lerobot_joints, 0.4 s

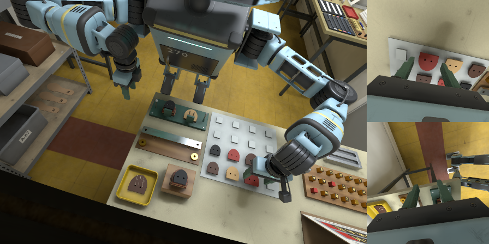R joints 134 46 -90 132 -78 91 -4, 374 -167 110, 0 0 -100, -100 0 0, 46. L joints 123 58 -91 94 90 -91 36, 542 362 44, -1 2 -100, 0 -100 -2, 67. Torso joints 328. Base. Camera 794 61 650, -55 0 -84, -23 96 15
{"right_j1.pos": 134.4, "right_j2.pos": 46.1, "right_j3.pos": -90.0, "right_j4.pos": 132.0, "right_j5.pos": -77.9, "right_j6.pos": 91.0, "right_j7.pos": -4.1, "right_grip.pos": 41, "left_j1.pos": 122.7, "left_j2.pos": 57.8, "left_j3.pos": -90.8, "left_j4.pos": 94.4, "left_j5.pos": 89.8, "left_j6.pos": -90.5, "left_j7.pos": 36.3, "left_grip.pos": 61, "t1.pos": 328.4, "forward.pos": 0.0, "left.pos": 0.0, "turn_left.pos": 0.0}

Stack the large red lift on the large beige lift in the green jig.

{"right_j1.pos": 134.4, "right_j2.pos": 46.1, "right_j3.pos": -90.0, "right_j4.pos": 132.0, "right_j5.pos": -77.8, "right_j6.pos": 91.0, "right_j7.pos": -4.1, "right_grip.pos": 41, "left_j1.pos": 121.6, "left_j2.pos": 57.9, "left_j3.pos": -91.0, "left_j4.pos": 94.8, "left_j5.pos": 89.1, "left_j6.pos": -89.5, "left_j7.pos": 37.1, "left_grip.pos": 61, "t1.pos": 328.4, "forward.pos": 0.0, "left.pos": 0.0, "turn_left.pos": 0.0}
